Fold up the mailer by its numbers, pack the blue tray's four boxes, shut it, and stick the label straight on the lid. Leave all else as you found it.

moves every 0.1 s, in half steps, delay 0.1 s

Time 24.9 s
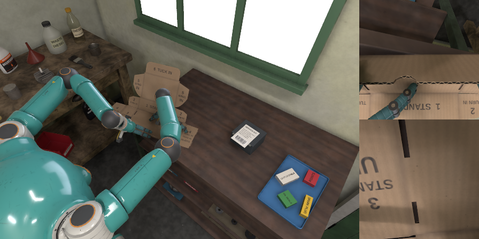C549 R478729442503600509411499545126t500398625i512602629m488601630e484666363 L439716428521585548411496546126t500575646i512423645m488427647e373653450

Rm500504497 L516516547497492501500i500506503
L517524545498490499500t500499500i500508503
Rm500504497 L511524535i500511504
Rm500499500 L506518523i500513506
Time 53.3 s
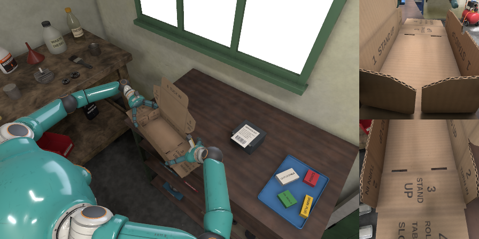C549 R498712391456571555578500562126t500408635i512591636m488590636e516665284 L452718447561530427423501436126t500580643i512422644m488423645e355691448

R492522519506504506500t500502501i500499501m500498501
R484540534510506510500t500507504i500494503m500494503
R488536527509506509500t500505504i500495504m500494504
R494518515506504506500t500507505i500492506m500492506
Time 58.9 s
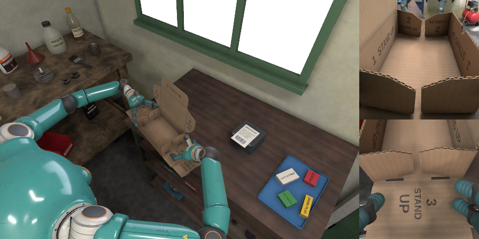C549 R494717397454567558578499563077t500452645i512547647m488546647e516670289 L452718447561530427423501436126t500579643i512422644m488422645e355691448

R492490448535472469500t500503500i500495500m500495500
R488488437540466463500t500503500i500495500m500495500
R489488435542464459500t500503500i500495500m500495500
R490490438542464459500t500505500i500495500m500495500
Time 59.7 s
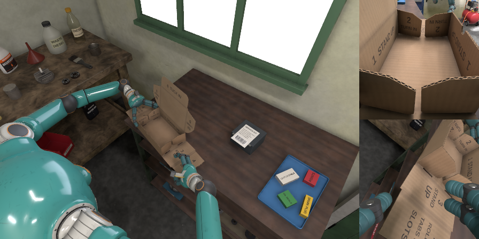C549 R489714373455552572523429566058t500461645i512537647m488536647e508663261 L452718447561530427423501436126t500579643i512422644m488422645e355690448

R488546462541464461500t500505500i500495500m500496500e473568461
R491548466541466461500t500505500e469580465
R492552468538470466500t500505499i500496499m500495499e465588472
R494558481527480478500t500502500i500499500m500499500e469580486
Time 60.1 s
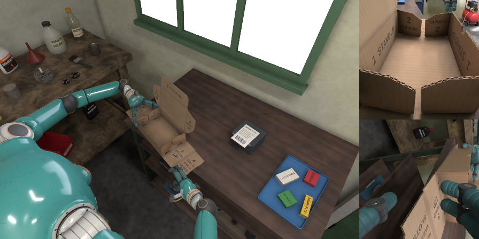C549 R487723365449543575485410541048t500467645i512532647m488532647e502676252 L452718447561530427423501436126t500579643i512422644m488422645e355690448

R497568494516490491500e477572501
R499572502510496498500
R503570504505498503500
R512554511503500504500
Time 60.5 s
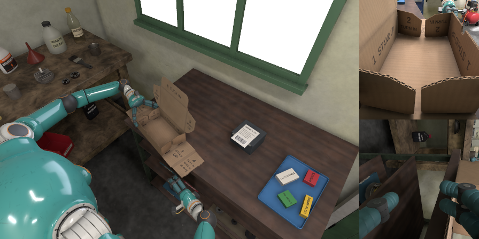C549 R486738363446536576477407528046t500468645i512531647m488531647e496693251 L452718447561530427423501436126t500579643i512422644m488422645e355691448

R523536521503500504500
R533518527
R540504531
R539492530e522496532
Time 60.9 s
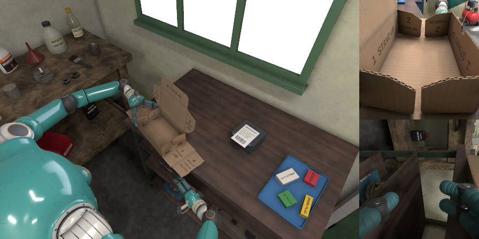C549 R492744368445534576479406526046t500468645i512531647m488531647e495703257 L452718447561530427423501436126t500579643i512422644m488422645e355691448

R532480526
R518458517
R506438510
R498432508
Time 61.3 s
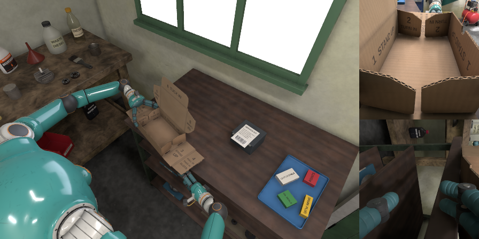C549 R497738372445534576479406526046t500468645i512531647m488531647e499701262 L452718447561530427423501436126t500579643i512422644m488422645e355691448

R495432513e517458493
R490436524
R482442534
R481448544
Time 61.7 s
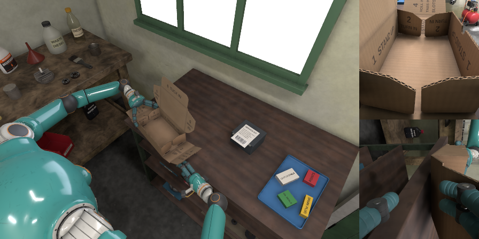C549 R495723376445534576478406527045t500468645i512530647m488531647e503693262 L452718447561530427423501436126t500579643i512422644m488422645e356691448

R484458551
R488464557498500499500
R489470562
R491476563496500495500
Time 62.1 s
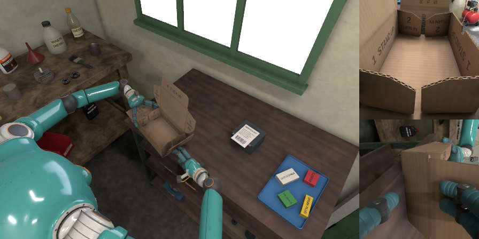C549 R491714388445535576478406527045t500468645i512530647m488531647e507690269 L452718447561530427423501436126t500579643i512422644m488422645e356691448

R490482561490500493500e525474559
R489482560479500484500i500502500
R487486554468500476500
R484492543458500468500
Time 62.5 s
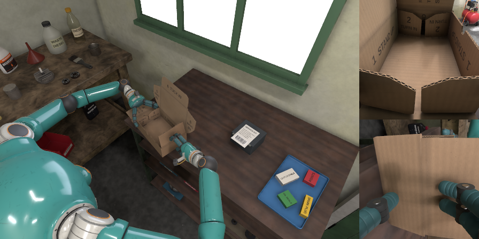C549 R489709401449548571469412537044t500468645i512529646m488530647e512684283 L452718447561530427423501436126t500579643i512422644m488422645e356691448

R482500534450500462500
R483510527446500457500i500504501
R485518524447502456500i500504501
R488526518449502459500
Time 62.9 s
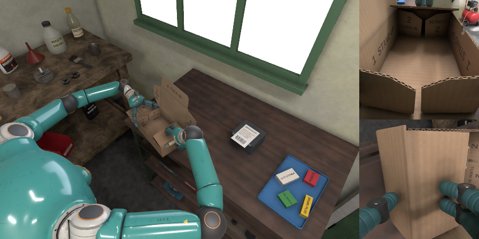C549 R486710407468582547448443564045t500468645i512531646m488531647e516669303 L452718447561530427423501436126t500579643i512422644m488422645e356691448

R490534515455500465500t500502500i500499501m500498500
R494538508465500472500t500504499i500497500m500496499
R496538503476500481500t500505499i500495499m500495499
R499532497484500487500t500505499
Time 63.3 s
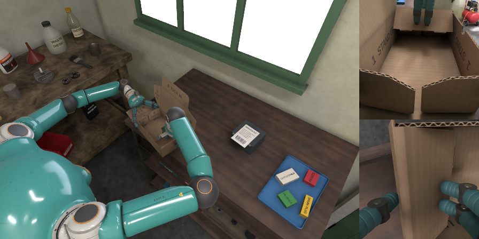C549 R484715409490597522439477576044t500470645i512531646m488530646e513664324 L452718447561530427423501436126t500579643i512421643m488422644e356691448

R500524496489498492500
R503520495491498495500
R504518493495500497500
R505514491500500500500
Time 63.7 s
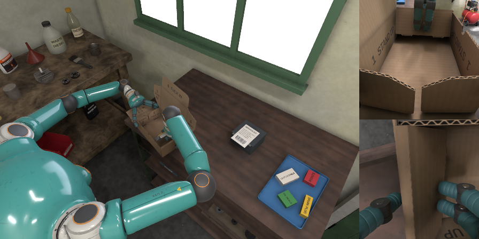C549 R485718408496599516438485577038t500473644i512529645m488527646e511664328 L452718447561530427423501436126t500579643i512421643m488422644e356691448

R506510489504498505500
R508508489507498508500
R509506487509498509500m500498500
R506504489512498511500e511504463
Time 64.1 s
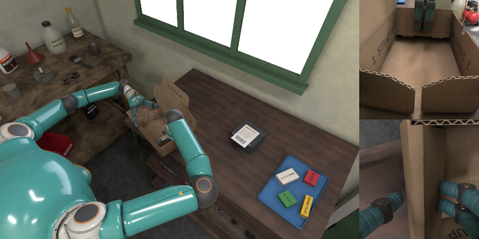C549 R486719407493598521438479576039t500474644i512531646m488530646e512665325 L452718447561530427423501436126t500579643i512421643m488422644e356691448

R506502492513500514500
R506502494509500509500t500503500i500494500m500493499
Rt500504500i500493500
Rt500504499i500492499m500492498
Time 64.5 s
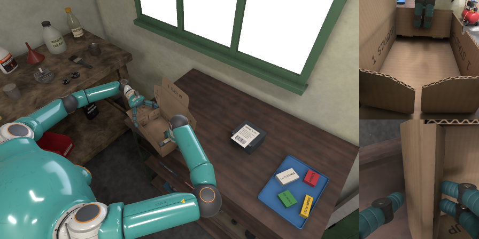C549 R487719406487595529440469573038t500475644i512531646m488529647e514666318 L452718447561530427423501436126t500579643i512421643m488422644e356691448

R503504495t500505499i500491498m500490498
Rt500506499i500490498m500490498
Rt500505499i500490498m500490498
Rt500506499i500490498m500489498
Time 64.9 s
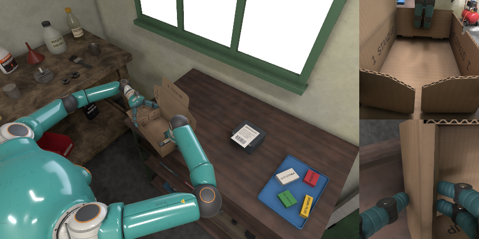C549 R486719406487595529439469573027t500481643i512526646m488525646e514666318 L452718447561530427423501436126t500579643i512421643m488422644e356691448

Rt500506498i500490498m500489498
Rt500507498i500490498m500489498
Rt500508498i500490498m500489498
Rt500509497i500491497m500490497
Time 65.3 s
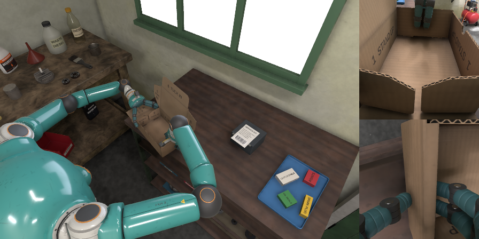C549 R487719406487595529439470574018t500485643i512520646m488519646e514666318 L452718447561530427423501436126t500579643i512421643m488422644e356691448

Rt500510497i500491498m500490497
Rt500510497i500491498m500490497
Rt500511496i500491498m500490497
Rt500512496i500492498m500490497
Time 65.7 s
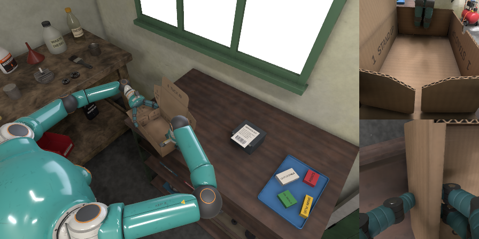C549 R487719405487595528440470574008t500488642i512514645m488513645e515666317 L452718447561530427423501436126t500580643i512421643m488422644e356691448

Rt500513495i500492498m500490497
Rt500514494i500492498m500490497
R496500503504498505500t500515493i500491497m500489496
R498498504510498510500t500516492i500490496m500488495
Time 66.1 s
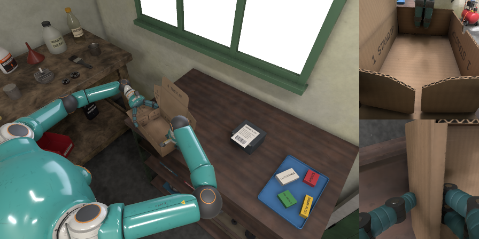C549 R487719405487595528440469574004t500490643i512511645m488511645e515666317 L452718447561530427423501436126t500580643i512421643m488422644e356691448

R499498502514500512500t500518492m500487495
R499498502513500509500t500518491i500489496
R498498504508498506500t500518491i500488495m500485494
R495498504504498505500t500518490i500486494m500484493
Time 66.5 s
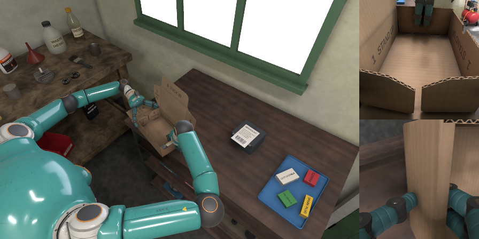C549 R487719405480591536442460570004t500491643i512512646m488512646e515667312 L452718447561530427423501436126t500579643i512421643m488422644e356691448

hold
Rt500520489i500485493m500483492
hold
Rt500521488i500484492m500482491
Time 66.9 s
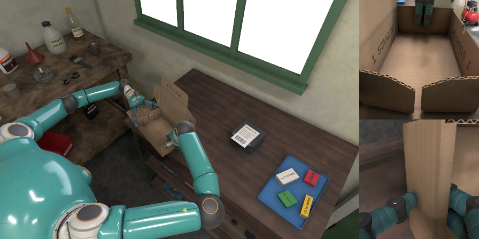C549 R487718405479591537442459570004t500491643i512512646m488512646e516668311 L452718447561530427423501436126t500580643i512421643m488422644e356691448

hold
Rt500522487i500483492m500480490
hold
hold
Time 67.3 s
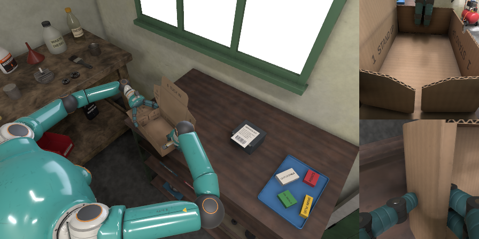C549 R487718405479591537442459570004t500491642i512512646m488512646e516668311 L452718447561530427423501436126t500580643i512421643m488422644e356691448

R495500504502502492500t500517492i500486494m500484493 Lt500479507i500517506m500519506
R493500505500504482500t500513494i500490495m500487494 Lt500481507i500515506m500517506
R493500505500504479500t500510496i500492497m500489496 Lt500483506i500513505m500515505
R493500505500504479500t500509496i500494498m500491496 Lt500485506i500512505m500514505
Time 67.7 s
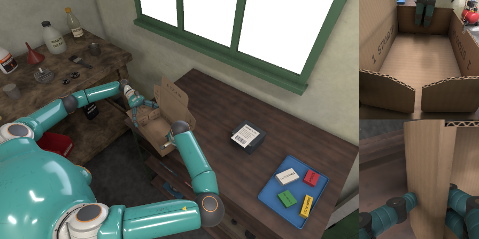C549 R487718405488592537440464571004t500490643i512512645m488512646e516667312 L452718447561530427423501436126t500580642i512421643m488422644e356691448

R493500505499504477500t500508497i500496499m500493497 Lm500513505
R493500505499504477500t500507497i500497499 L499520497t500486506i500511505
R493500505501504478500i500498499m500494497 Lt500486506m500512505
R494502503501504478500t500507497m500495497 Lt500487506
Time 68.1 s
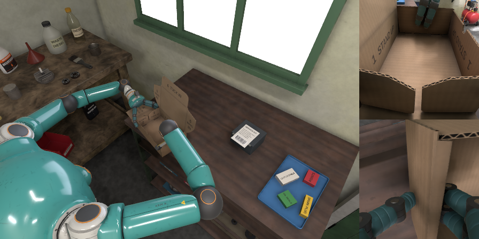C549 R487718405506593536437475574005t500489644i512511645m488511646e515665316 L452718447561530427423501436126t500580642i512420643m488422644e356691448

R494502503499502477500t500506498i500499500m500496498 Li500511504m500511504
R494500503498502478500
R495500504499502488500t500508497 L499512497i500510504
L499506497t500490504i500507503m500508503
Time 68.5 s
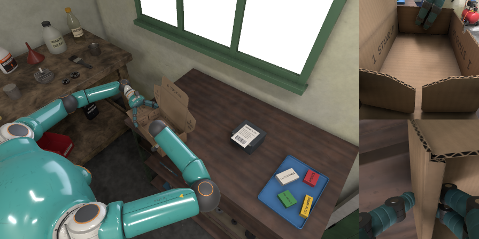C549 R486718405521591535436486575006t500488644i512512645m488511646e514664321 L452718447561530427423501436126t500581642i512421643m488422644e356691448

Rm500495498 Lt500497501i500503501m500503501
Lt500501499i500499500m500499500
L499506497t500502499i500498499m500498499
Lt500503498i500497498m500497498
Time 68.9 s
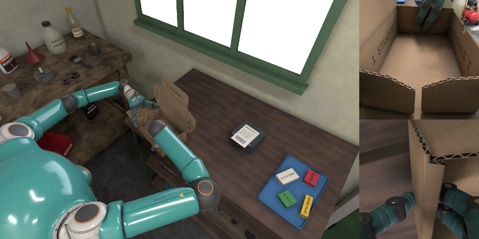C549 R486719405522591535436486575005t500489644i512512646m488511646e513664322 L452718447561531427423501436126t500582641i512418642m488419643e355691448

Lt500504497i500497497m500497497
Rt500508497 Lt500512491i500489491m500487490
Lt500513490i500486490m500488492
Rm500494498 Lt500508493i500491494m500492494
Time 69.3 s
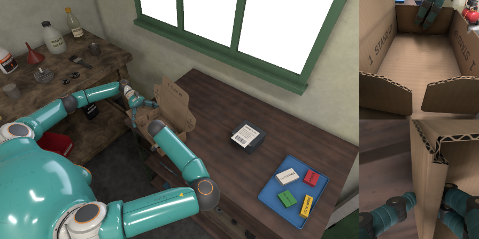C549 R486718406521591535436486575005t500490644i512512646m488512646e513664322 L452719446561531427423501436126t500591635i512411637m488412638e355691448

Lt500501499i500498499
L496502503t500500501m500498499
L481502515506502506500t500498502i500503502m500501501
R500500500 L464504526512502511500t500497502i500504502m500504503
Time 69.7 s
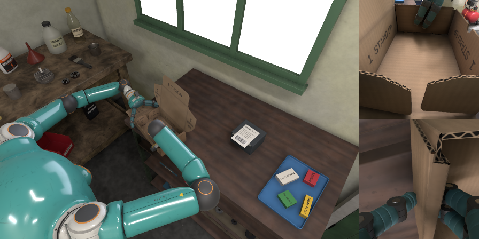C549 R486719406521591535436486575005t500490644i512513646m488512646e513664322 L451719447560532427423501437126t500595632i512406634m488406634e355691448

L455500517514500512500t500497502i500501501m500501501
L453496500514500512500t500495503i500502501m500502501
L456490493515504510500t500496504i500505504m500505504
L462484491519506508500t500492506m500507504e460464511
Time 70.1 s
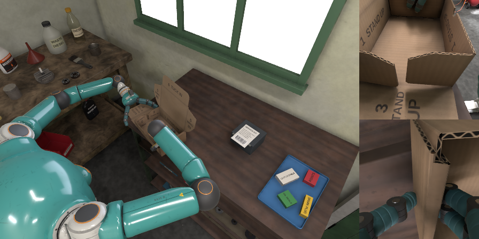C549 R486718406521591535436486575005t500490644i512513646m488512646e513664322 L441719449556545430422501437126t500591635i512409635m488409636e347687451

L473476495522512505500t500496503i500505504m500507505
L486468501526520502500t500494504i500508506m500507504
L493464505529524502500t500495503i500506503m500505503
L496460507529524502500t500492505i500507504m500509505
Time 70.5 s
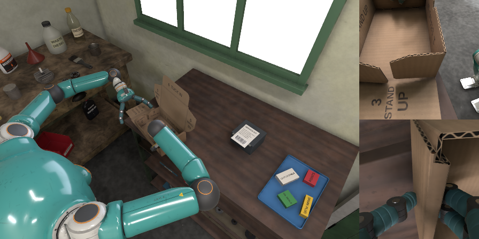C549 R486719406521591535436486575005t500490644i512513646m488512646e513664322 L436713449547559434415508447126t500585640i512416641m488417641e342678453

R500500500501500498500 L498458508530526500500t500495503i500506504m500504503
L498460508531526501500t500493504i500508504m500507504
L502464505530526500500t500497501i500501500m500501500
L508468502528528499500t500497501i500503501m500504501
